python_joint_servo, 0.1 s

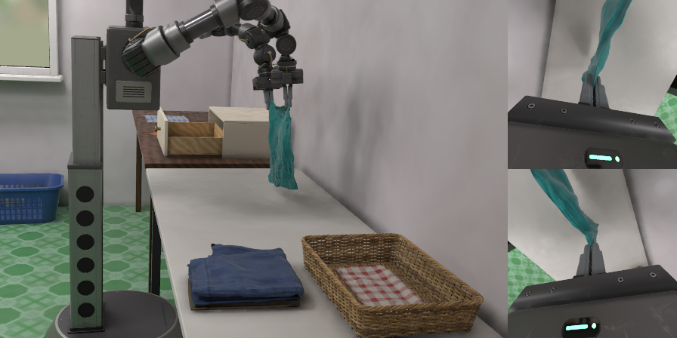R joints 125 17 -126 93 -63 26 -90, 584 -183 392, 11 0 -99, 95 -28 11, 2. L joints 111 19 -113 91 -55 19 -99, 590 82 341, 10 -29 -95, -99 -7 -8, 2. Torso joints 811. Base. Camera -23 -2166 666, 24 94 -24, 97 -23 6
right.servo_j([2.183, 0.302, -2.191, 1.627, -1.091, 0.450, -1.576])
right.gripper.move(0.002)
left.servo_j([1.941, 0.324, -1.969, 1.586, -0.958, 0.333, -1.727])
left.gripper.move(0.002)
torso.move(0.811)
base.move(0.000, 0.000, 0.000)

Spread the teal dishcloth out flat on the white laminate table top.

right.servo_j([2.179, 0.315, -2.215, 1.628, -1.070, 0.444, -1.685])
right.gripper.move(0.003)
left.servo_j([1.978, 0.269, -1.985, 1.553, -1.004, 0.361, -1.739])
left.gripper.move(0.003)
